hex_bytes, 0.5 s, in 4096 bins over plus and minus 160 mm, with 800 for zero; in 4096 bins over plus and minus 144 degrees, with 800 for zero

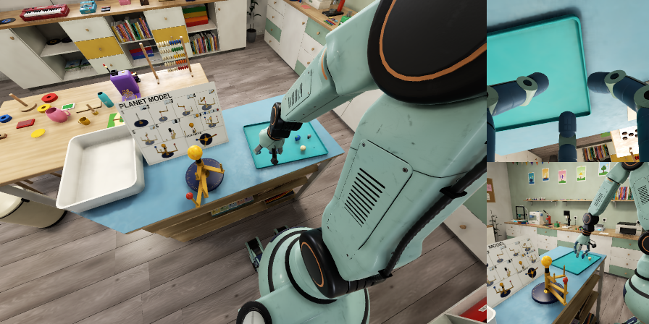R 92 556 404, -10 96 27, -87 -22 43, 41, tips 0 -29 146, 25 14 147, -25 14 147. Base. Camera 705, 0 86 52, 100 0 0

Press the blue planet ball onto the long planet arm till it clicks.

31955B9E180E7E9844B45800800800800800800800800800800800800
